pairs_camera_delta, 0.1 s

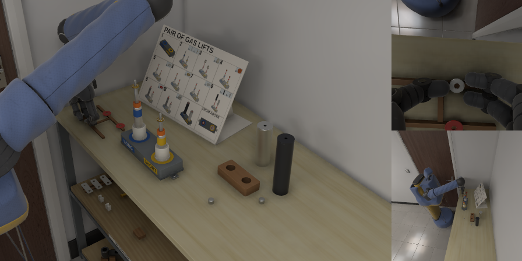R -392 -36 1993, -1 82 57, -59 -46 66, 20, tips 0 -22 158, 15 21 160, -15 21 160. Base. Camera 1114, 0 -82 -57

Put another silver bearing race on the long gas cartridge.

position x=+0 y=+1 z=+0 grip=-9 thumb thumb_x=+0 thumb_y=+5 thumb_z=+0 index index_x=+0 index_y=-5 index_z=+0 middle middle_x=+0 middle_y=-5 middle_z=+0 | base forward=+0 left=+0 turn_left=+0.0
